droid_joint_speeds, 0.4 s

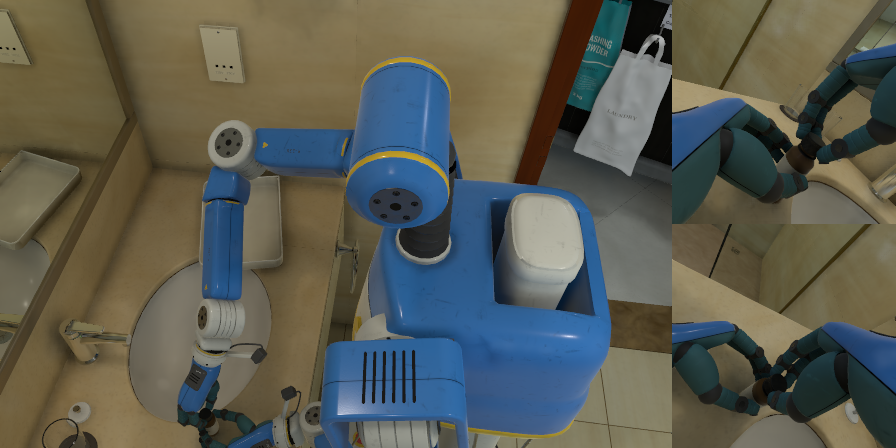R joints 76 29 -99 107 37 -39 58, 424 107 89, -1 1 -100, 47 88 0, 13, tips 13 34 123, 24 64 126, 5 62 125. L joints -12 26 -55 104 100 66 4, 419 116 48, 89 -40 -21, -41 -91 0, 24, tips 15 -24 125, 21 -63 125, 4 -63 125. Torso joints 638. Base. Camera 106 561 1274, 8 -63 -78, -99 -12 0

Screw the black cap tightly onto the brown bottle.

[-0.09, -0.01, 0.08, 0.04, -0.12, -0.22, 0.20, 1.00, 0.003, 0.027, -0.015, -0.001, -0.016, -0.008, 0.000, -0.014, -0.007, 0.00, 0.00, 0.00, 0.00, 0.00, 0.00, 0.00, 0.90, 0.000, 0.000, 0.000, 0.000, 0.000, 0.000, 0.000, 0.000, 0.000, 0.000, 0.000, 0.000, 0.000]
